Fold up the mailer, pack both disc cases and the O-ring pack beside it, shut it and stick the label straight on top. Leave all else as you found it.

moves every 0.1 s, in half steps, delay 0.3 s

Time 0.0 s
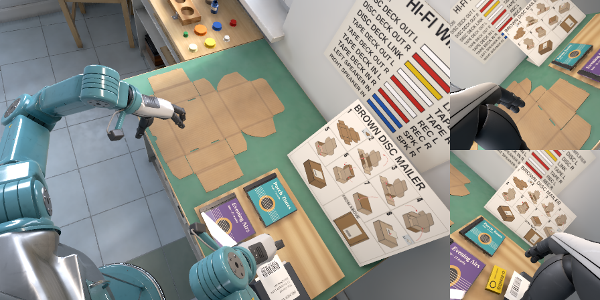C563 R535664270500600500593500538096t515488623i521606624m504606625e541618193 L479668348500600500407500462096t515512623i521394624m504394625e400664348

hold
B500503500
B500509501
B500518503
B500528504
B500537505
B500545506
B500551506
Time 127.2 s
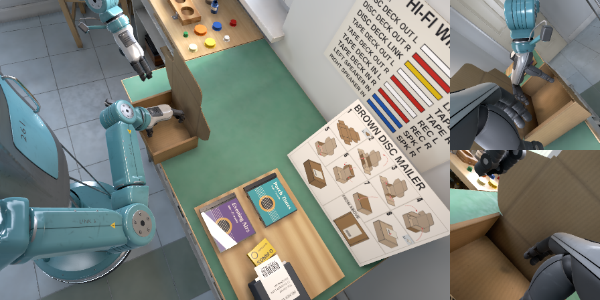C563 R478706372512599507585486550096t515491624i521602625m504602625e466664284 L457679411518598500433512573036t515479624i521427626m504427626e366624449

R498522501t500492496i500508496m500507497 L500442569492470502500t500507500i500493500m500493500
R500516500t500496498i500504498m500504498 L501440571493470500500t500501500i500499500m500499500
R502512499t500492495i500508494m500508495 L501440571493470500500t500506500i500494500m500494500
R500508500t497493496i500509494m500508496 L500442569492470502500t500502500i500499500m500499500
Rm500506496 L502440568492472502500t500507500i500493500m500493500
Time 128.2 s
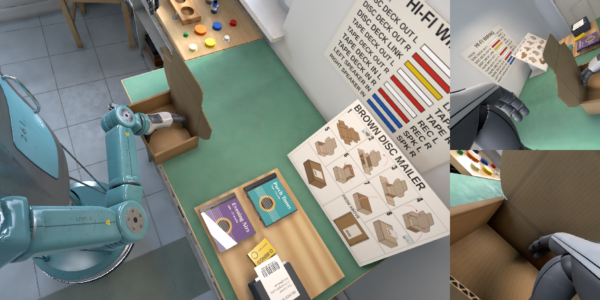C563 R479714371513599507586486549096t512480618i521617617m504614620e463666284 L457650445517598495406518530067t515494625i521412626m504413626e356612451

R583500459498450501500t505492496m499508497
R581500460498450501500t502496498i500499501m499504499
R578500462501452502500t500501501i500496502m499501500
R572502465501458502500t499506503i500493503m499499501 L502500499
R560500472501468502500t499506502
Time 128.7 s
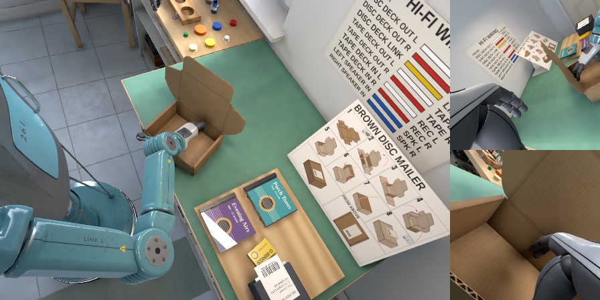C563 R502714361508599511553487584096t516479617i521617617m505615619e482650265 L456650446517598495406518529080t515501625i521406626m504406626e356612451

R546498480500476500500t500507502i500493503m500496502
R525494491t500515504i499489504m500493502
R508492498t500518504i499487504m500491502
R499486498t501530503i499479504m500487503
R499474498t500488498i501508499m500502502e508480493
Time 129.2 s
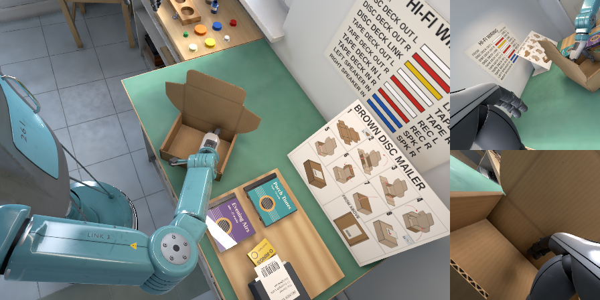C563 R516713355505599513529486595096t515489621i521606622m504611621e491634264 L457650446517598495406518529080t515501625i521406626m504406626e356612451

R500442500i501514497
R500410500t500480498i501510499m500503502
R499390494503504505500t500489496i500507497m500504498
R498390485509512511500m500504498
R497406467517526522500t500493496i500507496m500507496
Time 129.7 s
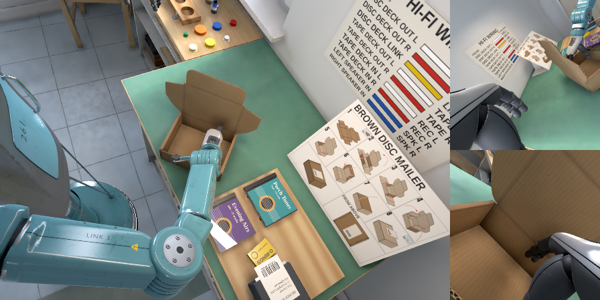C563 R516704354505599513529486595096t515489623i521607623m504609624e493630262 L457650446517598495406518529080t515501625i521406626m504406626e356612451

R497424451523538533500t500498499i500502499m500502499
R498438441527544540500t500495497i500506496m500505496
R498444441529546539500t500496498m500504497
R497446442529546539500t499493496i500506496m500506496
R495446443529546539500t499496498i500503498
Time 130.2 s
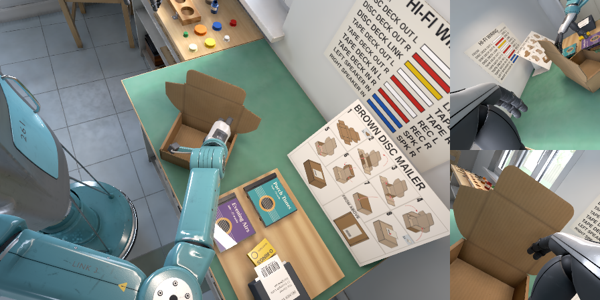C563 R515677345488595530556481581096t515481619i521613620m504614621e491620242 L457650446517598495406518529080t515501625i521406626m504406626e356612451

R495446443529546539500t497494496i500505496m500505496
R495450447525544536500t499496497
R497468467516528523500t501497497
Rt502499499
R500500500
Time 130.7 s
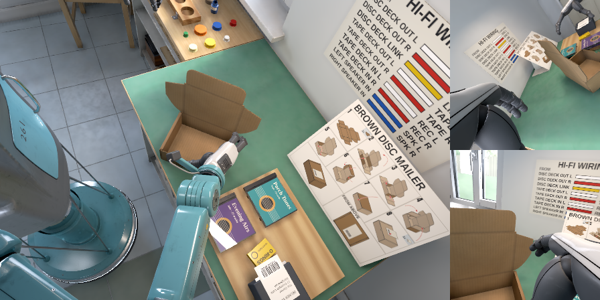C563 R513662331478577560589490545096t513472614i521621614m504622615e480618223 L457650446517598495406518529080t515501625i521406626m504406626e356612451

hold
hold
hold
hold
L499500498
hold
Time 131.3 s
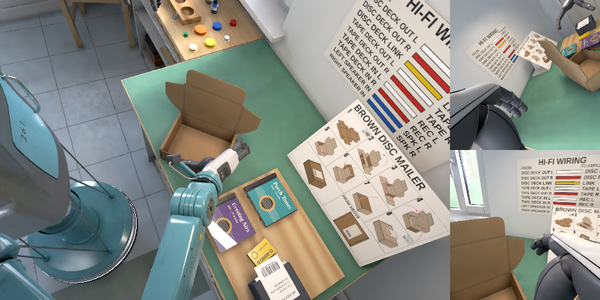C563 R513661330477574563591493541096t515471613i521622613m504623614e479617221 L457650446517598495406518529080t515501625i521406626m504406626e356612451

hold
hold
B500496500
B500484500
B501469499
R505502493503500501500 B501456499
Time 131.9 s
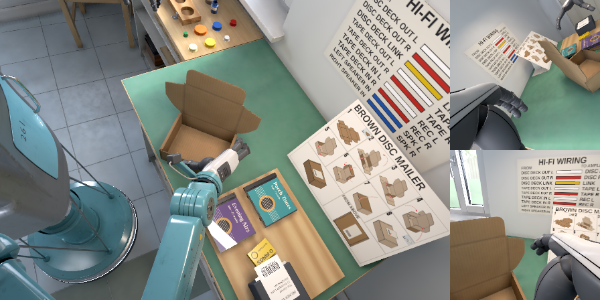C563 R513661330477575563591493541096t515471613i521622613m504623614e479617221 L457650445517598495406518529080t515501625i521406626m504406626e356612450

B502449499
B502450499
B501458499
R498498504 B500470500
B500486500
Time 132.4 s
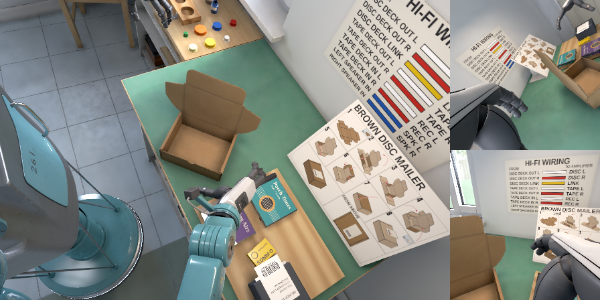C563 R524661311478574563591493541096t515471613i521622613m504623614e487617205 L467650426517598495406518529080t515501625i521406626m504406626e365612435

hold
L497502506
hold
hold
hold
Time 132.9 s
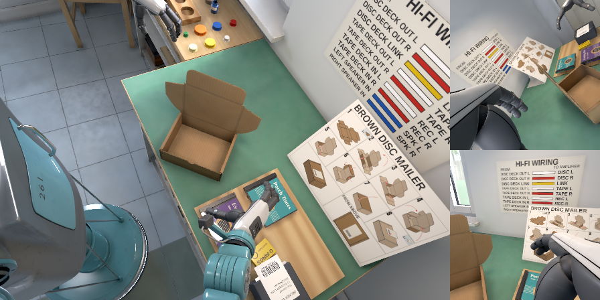C563 R528660302478574563591493541096t515471613i521622613m504623614e494617193 L472650418517598495406518529080t515501625i521406626m504406626e372612423

hold
hold
hold
hold
R500506500e500512500 L500506500e499512498
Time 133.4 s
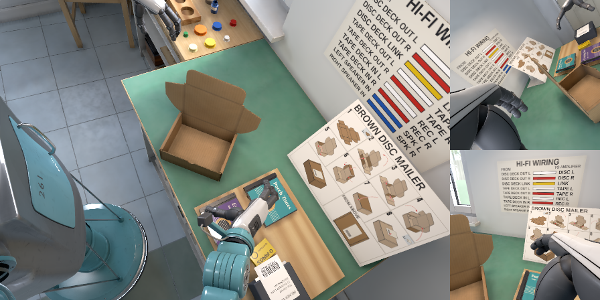C563 R528660302478574563591493541096t515471613i521622613m504623614e494617193 L472650417517598495406518529080t515501625i521406626m504406626e372612423

R500520500e497532499 L501520502e503530501
R500536500e497550499 L502536499e503548501
R501546502e498560501 L502546499e503556501
R501552502e498562501 L500552500e503556501
R500548500e500556500 L501548502e502548503
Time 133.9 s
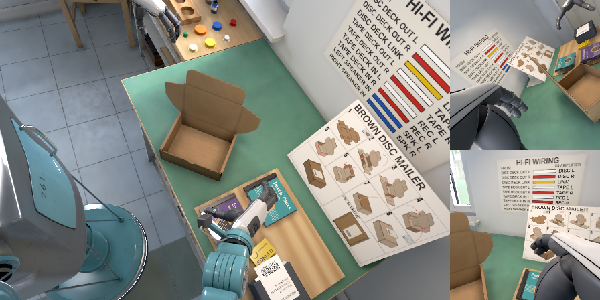C563 R529663302478574563591493541096t515471613i521622613m504623614e493620193 L473652417517598495406518529080t515501625i521406626m504406626e372615423

R500546500e502552499 L501546502e502548503
R500542500e502550499 L500542500498500501500e502548503
R500542500499500503500e502550499 L500542500e502546503
R500542500e502550499 L500542500e500544504
R500544500500500500500e502550499 L500544500e499544503
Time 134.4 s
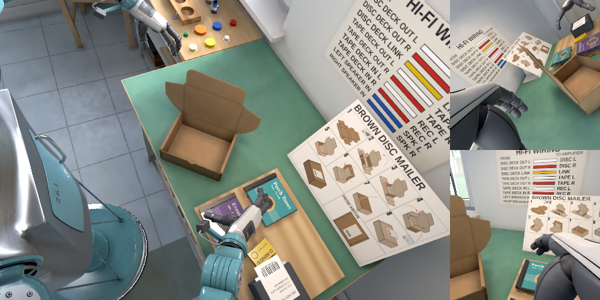C563 R529678302478574563591493541096t515471613i521622613m504623614e493638193 L473667417517598494406517529080t515501625i521406626m504406626e372631424

R500540500e501546497 L500538500e499542503
R500534500e501542497 L498534501e499538503
R500534500e501542497 L497534499e498536504
R499532498e501542497 L499532498502500499500e498538504
R499522498e502538496 L499522498e500534504
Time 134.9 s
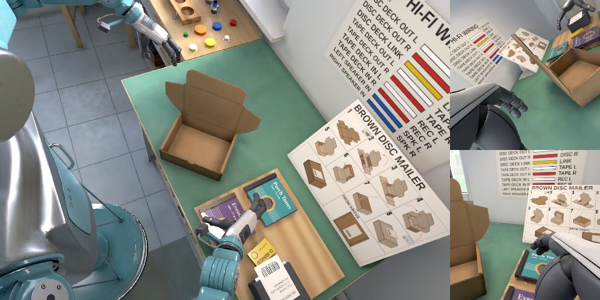C563 R529688302477574563591493541096t515471613i521622613m504623614e494651192 L473677417516598494406517529080t515501625i521406626m504406626e372642424

R498506501502500499500e499524498 L498506501e499520503
hold
hold
hold
hold
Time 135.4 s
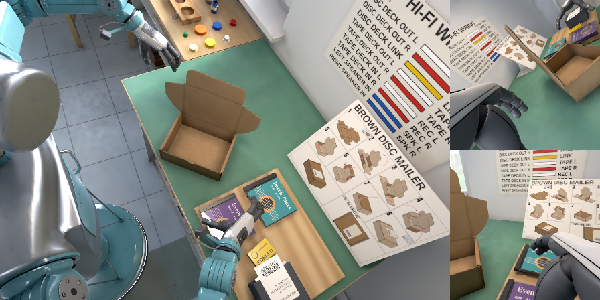C563 R529692302478574564591492541096t515471613i521622613m504623614e494658192 L472681417517598495406518529080t515501625i521406626m504406626e372649425

R500508500
R499542503
R499580505498500501500
R499588505
R498572501
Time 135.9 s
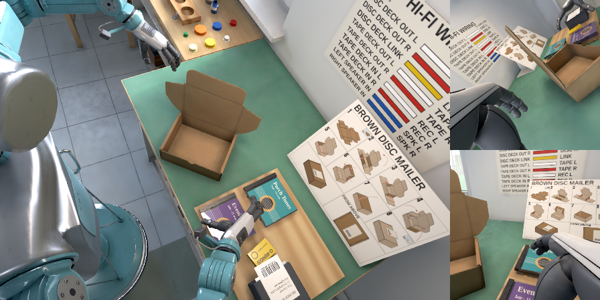C563 R528696302477574564591492541096t515471613i521622613m504623614e493660192 L472681417517598495406518529080t515501625i521406626m504406626e372649425

R500552500
R500538500
R500522500
hold
hold
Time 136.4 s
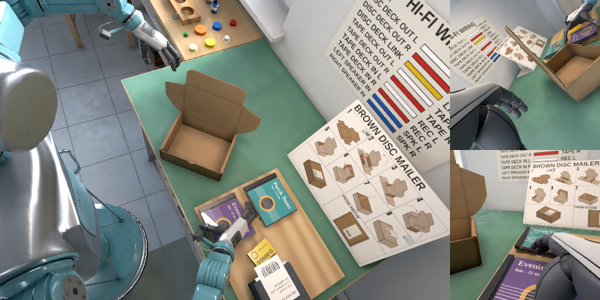C563 R528713303477574563591493541096t515471613i521622613m504623614e491669195 L472682417517598495406518529080t515501625i521406626m504406626e372649425

Rt500503502i500498502m500498502
Rt500507505i500492506m500492506
Rt500512507i500488508m500489508
Ri500487508m500488508
Rt500503502i500490506m500500499
Rt499499498i499499500m500498499
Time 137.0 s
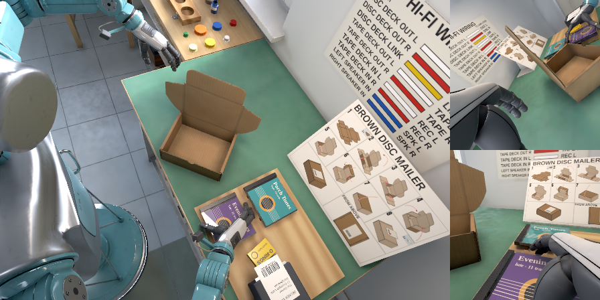C563 R528714302477574563591493541096t515475616i521618617m504619618e491669195 L472682417517598495406518529080t515501625i521406626m504406626e372649425

Rt499504500i499498499m500496499
Rt500508502i499495500m500493501
hold
Rt500511504i499491503m500490504
hold
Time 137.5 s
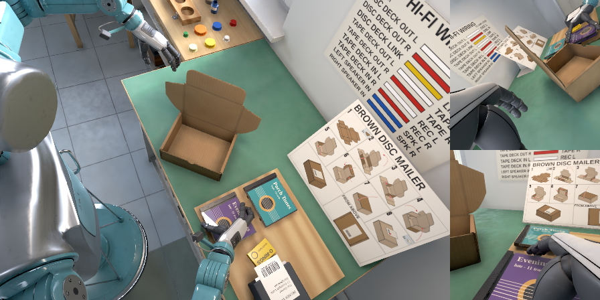C563 R528714303478574564591493541096t515479617i522612621m504616619e491669195 L472682417517598495406518529080t515501625i521406626m504406626e372649425

Rm500489504
Ri499495502
hold
R498486501
R499452503
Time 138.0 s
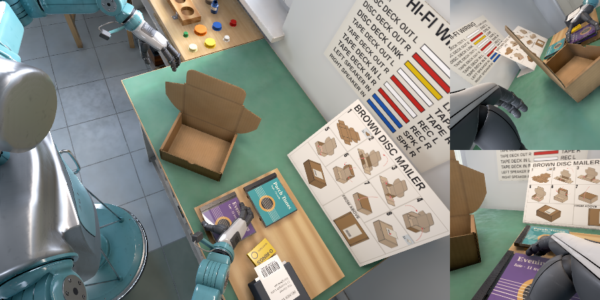C563 R528713302478574564591492541096t516481619i522608622m504616621e491669195 L472682417517598495406518529080t515501625i521406626m504406626e372649425

R499414510500502500500
R494392517500506500500t498507502i499498501m502487503
R483410542498516501500
R471448579498532501500e529580590
R465480608500544500500e525620645
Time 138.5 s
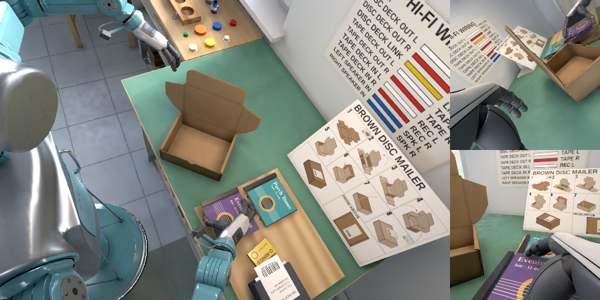C563 R528698304479574564592493539096t517483620i521607623m503617621e493665195 L472682417517598495406518529080t515501625i521406626m504406626e372649425

R462492619499548498500t497507502i499499500m502488503e514618681
R461498617499548498500e500594696 L500500500
R459500613499546498500e485564695
R460504611498544501500m502486503e472536684
R461504605498542501500e463512669
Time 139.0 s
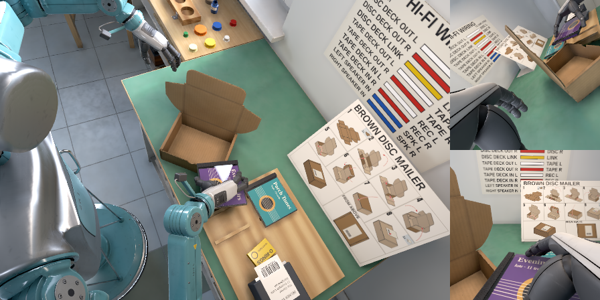C563 R521691327500575566599493508096t516482620i521607623m503618621e498685221 L472682417517598495406517529080t515501625i521406626m504406626e372649425

R462504603499540498500e454496653
R462504603499538498500e460476643
R471502579500530500500e476466606
R485498538500514500500e492476551
hold
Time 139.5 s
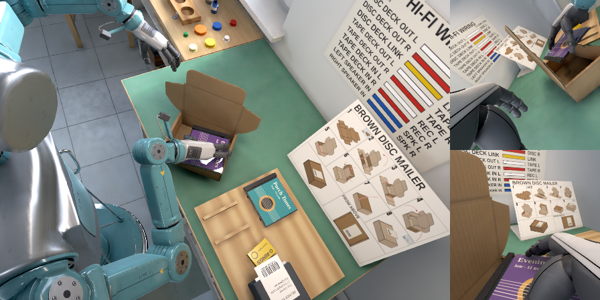C563 R511693358528575560594493465096t515482620i521606623m504618621e487692275 L472682417517598495406517529080t515501625i521406626m504406626e372649425

hold
hold
R497530502499498498500e510500490
R492560502498496497500e520498482
R496574500e516500479
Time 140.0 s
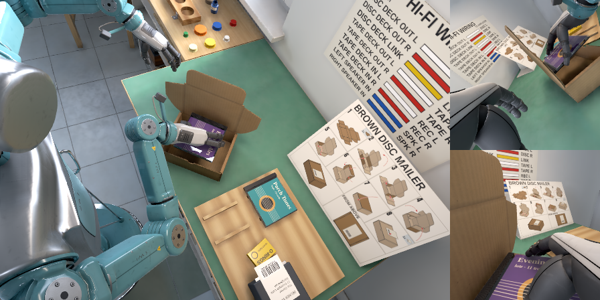C563 R509692363532575558591493459096t515482620i521606623m504618621e486689282 L472682417517598495406518529080t515501625i521406626m504406626e372649425

R499572503e502508483
R502562503e491512489
R503552505m501485504e490512494
R503536505
R500524504
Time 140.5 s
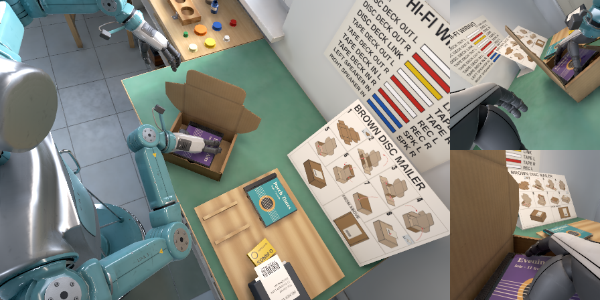C563 R508708364532575558592491461096t515482620i521606623m504618621e489689278 L472682417517598495406518529080t515501625i521406626m504406626e372649425

R499512503
hold
hold
hold
hold
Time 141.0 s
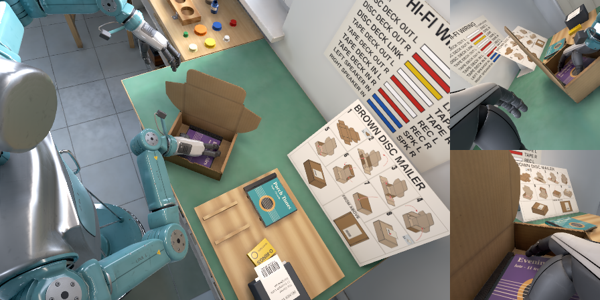C563 R508715365531576557592492461096t515482620i521606623m503617621e487691277 L472682417517598495406518529080t515501625i521406626m504406626e372649425

R500500500500500500500
hold
hold
hold
Rm502487503
Rt499503501m501494502
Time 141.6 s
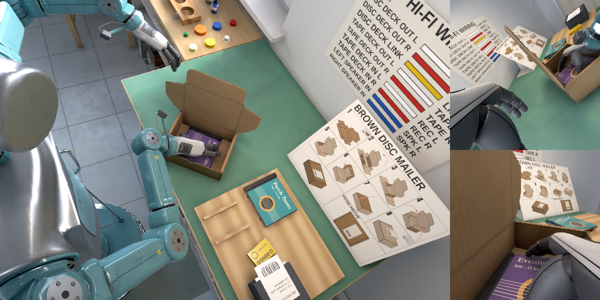C563 R508715365530577557592493461096t515482620i521606623m503617621e487691278 L472682417517598495406518529080t515501625i521406626m504406626e372649425

Rt500499500i500501500m500501500
Rt500499499i500501499m500501499
Rt500498499i500502499m500501499
Rt500498498i500503498m500501498
Rt500497498i500505497m500503497
Rt502492495i500511493m501505494
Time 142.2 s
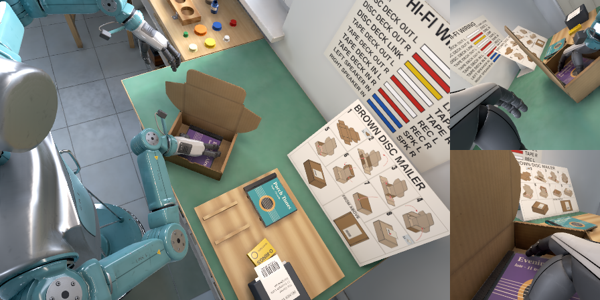C563 R508715365530576557592492461096t515481619i521607622m503620620e487691278 L472682417517598495406518529080t515501625i521406626m504406626e372649425

Rt499493496i500511494m501503496
Ri500508495m501501498
Rt499499499m500499500
R500478500501500497500
R500448500502502496500e519478510
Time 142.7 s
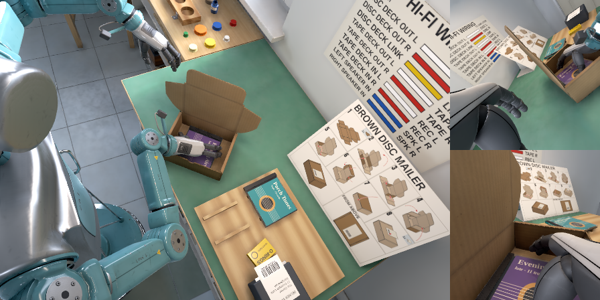C563 R508715365530576557592492461096t515472614i521620615m504623615e487691277 L472682417517598495406518529080t515501625i521406626m504406626e372649425

R500420500i500501500e536460519
R503406498500500500500e541450520
R522416478498490501500e551460484
R547440450500478500500e562476432
R569468428501470502500e566486386
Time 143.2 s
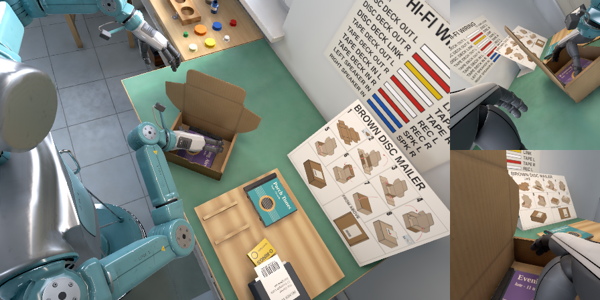C563 R508703364532575558591491460096t515472614i521621614m504623615e491687280 L472682417517598495406518529080t515501625i521406626m504406626e372649425

R578484418501466502500e560484359
R580492415501464502500e546476347
R581494416500462500500t500499499i500501499e530466344
R587498422500462500500e518454356
R594502430501460502500e510446372
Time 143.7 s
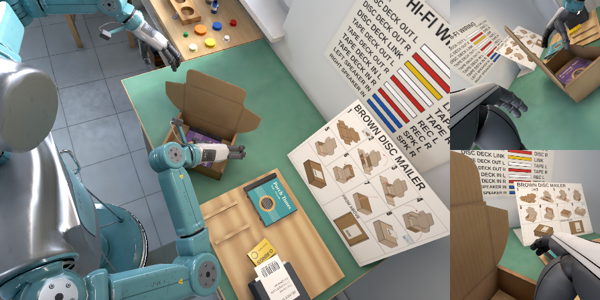C563 R523691349517575564598492483096t515472614i521622614m504622615e506680260 L472682417517598495406518529080t515501625i521406626m504406626e372649425

R600506438501460502500e504444399
R602508441501460502500e504442426
R596508450503464501500e508444454
R585506456503468501500e511452480
R575506462501472502500
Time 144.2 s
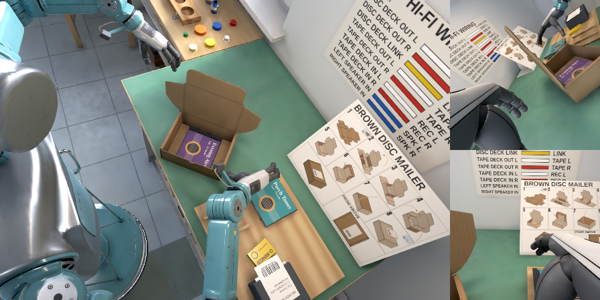C563 R546692331492575565598493519096t514473614i521622613m504622615e511668225 L472682417517598495406518529080t515501625i521406626m504406626e372649425

R549502477502482499500
hold
R500502500
hold
hold
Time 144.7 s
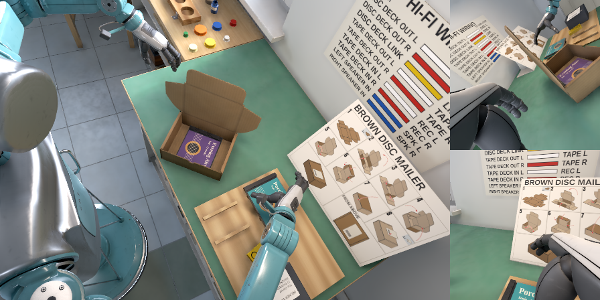C563 R564693321477574563591493542096t514473614i521623613m504622615e514657220 L472682417517598495406518529080t515501625i521406626m504406626e372649425

hold
R498500501
hold
R497500499
hold
R500500500
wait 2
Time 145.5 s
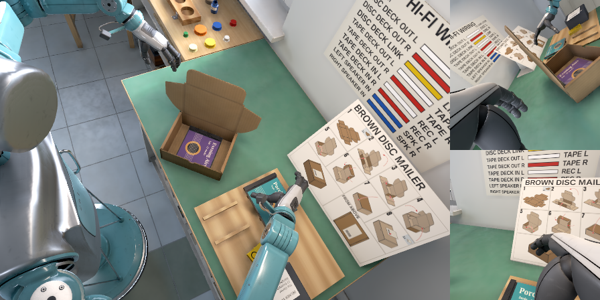C563 R563693321477574563591493541096t514473614i521623613m504622615e514657219 L472682417517598495406518529080t515501625i521406626m504406626e372649425

R499542498
R499582498
R499590498
R500570500
R500552500e497516511
R500538500
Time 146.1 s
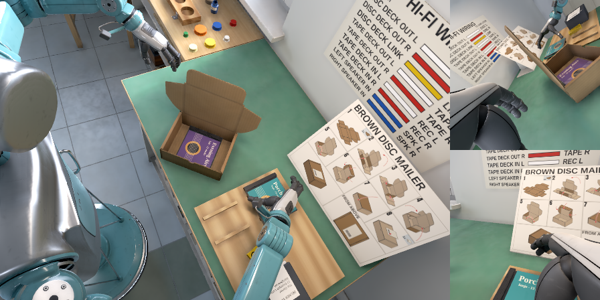C563 R563704321477574563591493542096t514473614i521623613m504622615e513661220 L472682417517598495406518529080t515501625i521406626m504406626e372649425

R500520500
hold
hold
Rt501503502i500497502m500497502
Rt501508505i500491506m500491506
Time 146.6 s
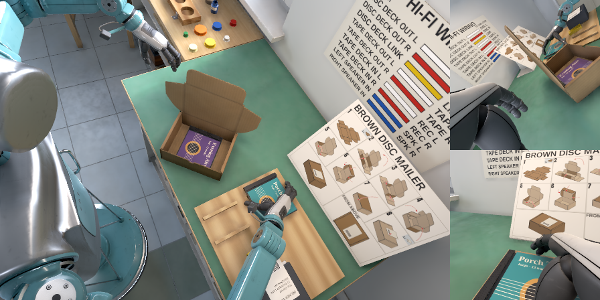C563 R563714321477574563591493542096t514473614i521623613m504622615e512666223 L472682417517598495406518529080t515501625i521406626m504406626e372649425

Rt501512507i500488508m500488508
Rt500505504i500488508m500493505
Rt500495497i500489507m500501498
Ri500486505
Rt500501499i499496501m500494501
Rt500508503i499495501m500492504
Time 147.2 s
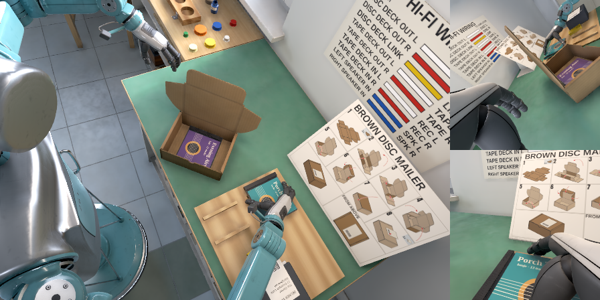C563 R563714321478574563591492541096t515476617i522612622m504617620e512665223 L472682417517598495406518529080t515501625i521406626m504406626e372649425

Rt500513505i498495501m500491504
Rt500512505i498493502m500493503
Rt499511504i498492502m500490503
Rm500488503
hold
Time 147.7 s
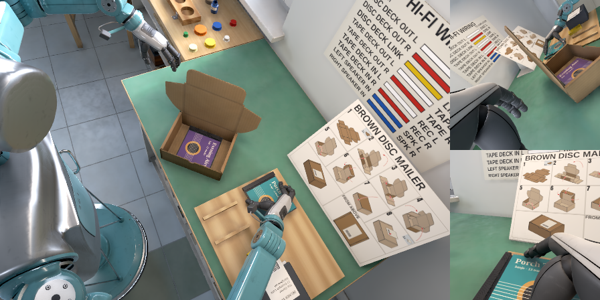C563 R563713321478574564591492541096t516479617i523603625m504615621e511665222 L472682417517598495406518529080t515501625i521406626m504406626e372649425

hold
R498478501498502504500
R495444503
R489410509499506503500t497507502i499501500m502488503
R477402516500510500500
R455428530500518500500
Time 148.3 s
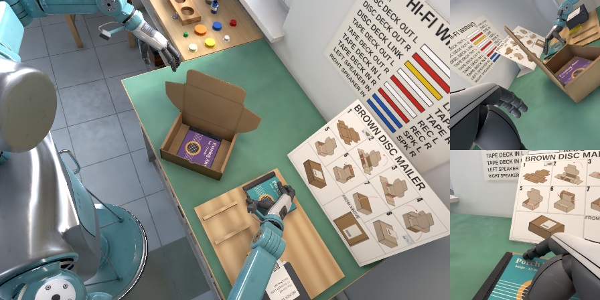C563 R563710321478574563591493541096t517481619i521595627m503616621e512663221 L473682417517598495406518529080t515501625i521406626m504406626e372649425

R434462545501526502500
R419484556503534501500
R410492561504538500500
R408498564504540500500e492562578
R408500564504540500500e491558600
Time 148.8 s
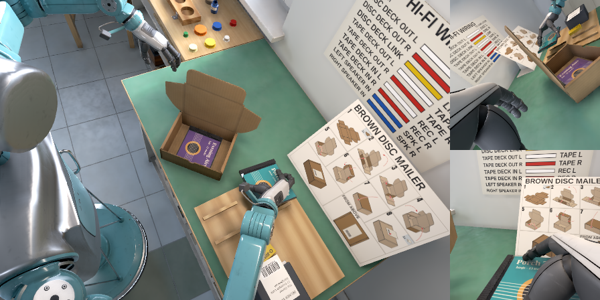C563 R552693329487574566596493526096t515482620i521597627m503617621e512665222 L472682417517598495406518529080t515501625i521406626m504406626e372649425

R411500565502540499500e483554616
R417502564502538499500t497505501m501486503e475546625
R421504564502534499500e467536627
R424506564501532502500e457528626
R427504565501532502500m502485503e448518627
